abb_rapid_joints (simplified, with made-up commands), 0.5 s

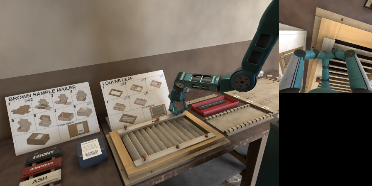R joints -43 7 82 -32 -63 -125, 397 230 855, 1 1 -100, -100 6 -1, 0, tips 0 -7 135, 6 3 135, -6 4 135. Torso joints 824. Base. Camera -435 578 1369, 91 -15 -38, -19 -98 -8
MoveAbsJ [-43.3,7.4,81.6,-31.6,-62.6,-125.1], v10, fine, tool0;
g_MoveTo 0.0;
Set_thumb [0.0,-7.0,134.9];
Set_index [5.8,3.4,134.9];
Set_middle [-6.2,3.6,135.1];
Set_torso [823.8];
Set_base [0.0,0.0,0.0];

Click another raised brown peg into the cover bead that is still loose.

MoveAbsJ [-45.2,7.6,88.3,-29.4,-68.2,-130.0], v80, fine, tool0;
Set_thumb [0.0,1.6,129.0];
Set_index [-9.3,-4.7,124.7];
Set_middle [7.7,-4.4,125.1];
